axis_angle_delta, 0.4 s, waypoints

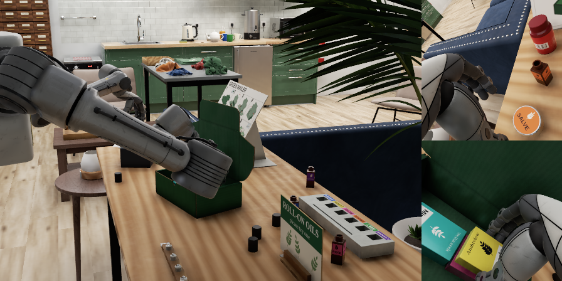R 614 -48 67, 0 0 -100, 100 1 0, 50, tips 13 15 134, 25 81 135, 7 81 136, -11 82 131. L 714 646 111, 0 0 -100, -91 -42 0, 63, tips 12 -11 134, 25 -90 135, 7 -90 136, -11 -91 132. Base. Camera -139 -1224 571, 53 81 -26, 83 -55 -1

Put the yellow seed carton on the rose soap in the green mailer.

right position: 0.0 0.0 -1.2; rotation: 0.62 -0.28 -0.73 0.2; gripper: 3.5; thumb: -0.4 1.9 -0.3; index: -0.1 -1.0 -0.2; middle: 0.0 -0.5 -0.1; ring: 0.0 -0.2 0.0
left position: 0.0 0.0 0.0; thumb: 0.0 0.0 0.0; index: 0.0 0.0 0.0; middle: 0.0 0.0 0.0; ring: 0.0 0.0 0.0
base: 0.0 0.0 0.0
